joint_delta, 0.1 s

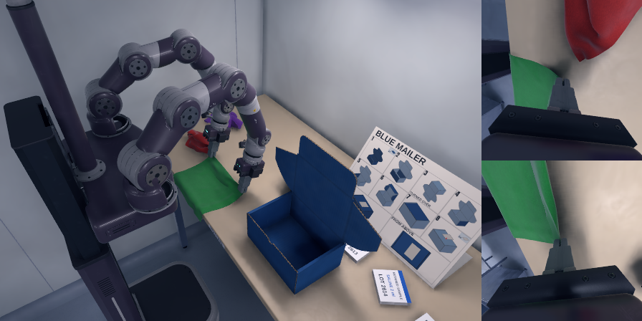R joints -12 48 27 85 6 39 97, 391 -106 45, -32 0 -95, 95 -1 -32, 2. L joints -8 51 20 90 4 38 -85, 391 130 45, -33 0 -95, 95 0 -33, 2. Torso joints 810. Base. Camera -64 -870 951, 38 65 -66, 85 -53 -3

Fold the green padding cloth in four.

R502503490484488495509501 L500500493485490491510501 B500500500
